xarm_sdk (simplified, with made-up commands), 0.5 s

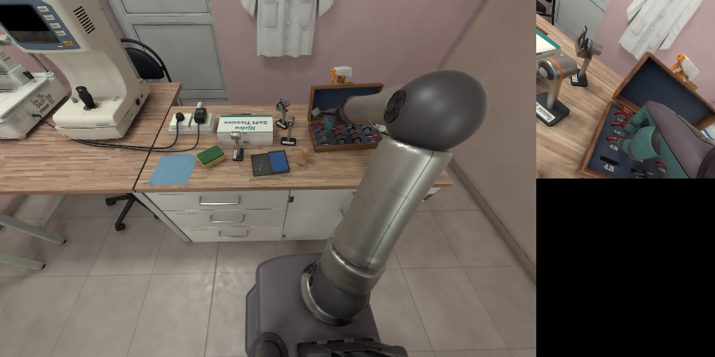R 631 -122 61, 8 1 -100, 99 -8 8, 0, tips 15 39 125, 16 52 126, 7 44 72, -10 40 63, -21 39 57. Base. Head -3 54. Camera 15 149 606, 58 -3 -81, -5 -100 0
arm.set_servo_cartesian([631.2, -121.9, 60.7, 175.2, -0.8, 85.7])
arm.set_gripper_position(0)
arm.move_thumb(14.6, 39.3, 124.5)
arm.move_index(16.5, 52.1, 125.7)
arm.move_middle(6.6, 43.7, 71.6)
arm.move_ring(-9.5, 40.2, 63.2)
arm.move_little(-21.4, 38.9, 56.9)
base.move(0.0, 0.0, 0.0)
head.move(-3.0, 54.4)

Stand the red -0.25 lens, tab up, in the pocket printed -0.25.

arm.set_servo_cartesian([608.5, -122.7, 98.1, 175.2, -0.3, 85.6])
arm.move_thumb(15.5, 46.4, 122.2)
arm.move_index(17.5, 44.8, 123.0)
arm.move_middle(6.6, 43.7, 66.8)
arm.move_ring(-10.5, 41.3, 59.5)
arm.move_little(-20.8, 40.2, 54.4)
base.move(0.1, -0.1, 0.0)
